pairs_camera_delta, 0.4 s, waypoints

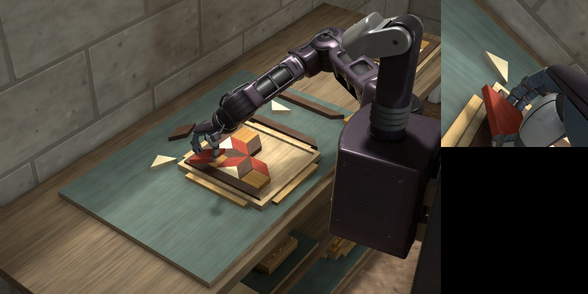R -37 17 1673, 0 80 60, -76 -39 52, 35, tips 13 13 104, 20 60 106, 5 61 105, -9 35 47, -18 35 43. Base. Camera 1924, -1 -80 -60

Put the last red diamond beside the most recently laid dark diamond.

position x=+121 y=-21 z=+42 rotation rx=-0.1 ry=-0.9 rz=-1.1 grip=-14 thumb thumb_x=+1 thumb_y=+13 thumb_z=-2 index index_x=-1 index_y=-7 index_z=-2 middle middle_x=+0 middle_y=-5 middle_z=-2 ring ring_x=+0 ring_y=+0 ring_z=+0 little little_x=+0 little_y=+0 little_z=+0 | base forward=+0 left=+0 turn_left=+0.0
